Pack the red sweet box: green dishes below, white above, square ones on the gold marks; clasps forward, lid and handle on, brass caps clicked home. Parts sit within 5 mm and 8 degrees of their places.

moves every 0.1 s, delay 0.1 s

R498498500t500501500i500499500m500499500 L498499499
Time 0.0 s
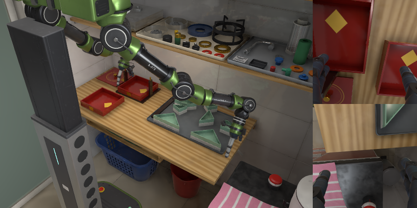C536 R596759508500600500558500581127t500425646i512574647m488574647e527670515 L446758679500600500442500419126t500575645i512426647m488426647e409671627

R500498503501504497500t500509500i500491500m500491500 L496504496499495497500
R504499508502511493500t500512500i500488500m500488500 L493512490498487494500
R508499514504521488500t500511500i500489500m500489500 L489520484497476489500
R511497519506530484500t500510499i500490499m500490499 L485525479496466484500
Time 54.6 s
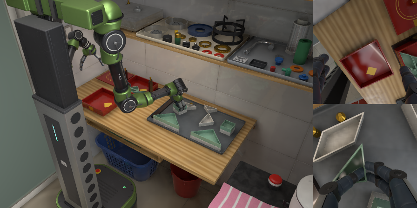C536 R540780619529596506552490415000t500493644i512506646m488507646e458721559 L391732679500600500595500532126t500575645i512426647m488426647e353721603

R499469500
R499472500
R499481500
hold
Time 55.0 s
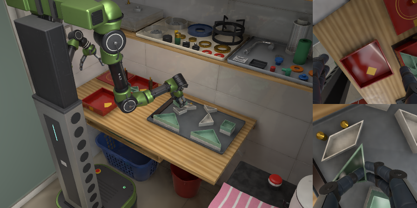C536 R540772620529596506552490415000t500493644i512506646m488507646e458721559 L391732679500600500595500532126t500575645i512426647m488426647e353721603

hold
R499498499
hold
hold
R496495505500492500500
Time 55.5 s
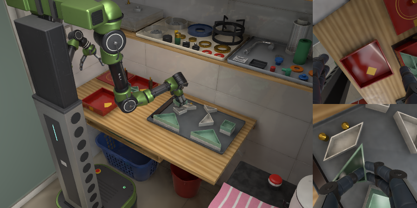C536 R540770620529596506552490415000t500493644i512506646m488507646e458721559 L391732679500600500595500532126t500575645i512426647m488426647e353721603

R493491511500482500500
R489487519500470500500
R486484525500461499500m500482490
R487482531501454498500
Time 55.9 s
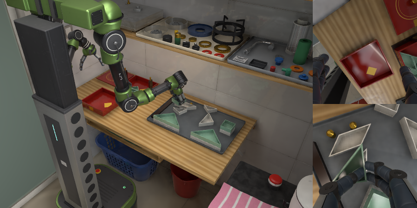C536 R538768622527596510564490424000t500493644i512506646m488507646e460721560 L391731679500600500595500532126t500575645i512426647m488426647e353721603

R491480537503450496500
R501478548506450490500
R510477559508451485500
R515478564509452480500
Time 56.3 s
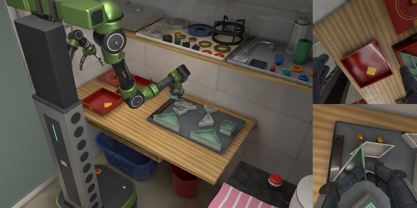C536 R536763634523594526593487465000t500493644i512506646m488506645e468719566 L391732679500600500595500532126t500575645i512426647m488426647e353721603

R516479564508452478500
R512482559506452477500
R508485554503452477500
R502489546500451477500
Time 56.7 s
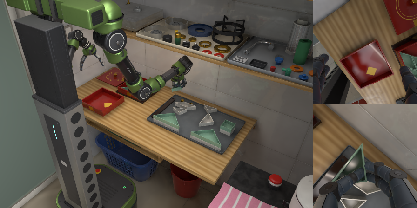C536 R542756655525585546593466513000t500493644i512506646m488506645e478713577 L392732679500600500595500532126t500575645i512426647m488426647e353721603

R498491540497451478500
R493493533494451479500
R489493528491451481500
R486493522489450483500
